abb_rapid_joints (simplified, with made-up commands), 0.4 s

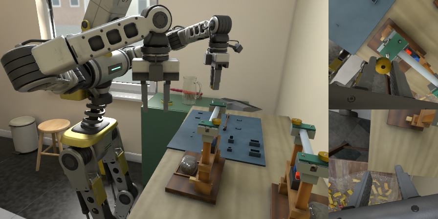R joints 125 64 -99 99 -71 109 -73, 400 -331 333, 1 0 -100, 94 35 1, 41. L joints 113 -2 -95 46 -69 101 74, 520 -14 325, 0 0 -100, 41 -91 0, 25. Torso joints 464. Base. Camera 583 -865 532, -27 90 -34, 96 29 2
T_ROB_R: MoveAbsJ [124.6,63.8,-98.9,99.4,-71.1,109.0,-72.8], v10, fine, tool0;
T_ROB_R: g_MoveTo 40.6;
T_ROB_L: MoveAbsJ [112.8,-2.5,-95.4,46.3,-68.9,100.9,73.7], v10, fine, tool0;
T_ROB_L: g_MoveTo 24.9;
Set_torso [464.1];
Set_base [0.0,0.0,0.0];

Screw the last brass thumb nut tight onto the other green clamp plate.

T_ROB_L: MoveAbsJ [110.8,-3.1,-96.3,47.6,-69.6,98.3,77.3], v80, fine, tool0;
T_ROB_L: g_MoveTo 0.2;
Set_base [0.1,0.0,0.0];
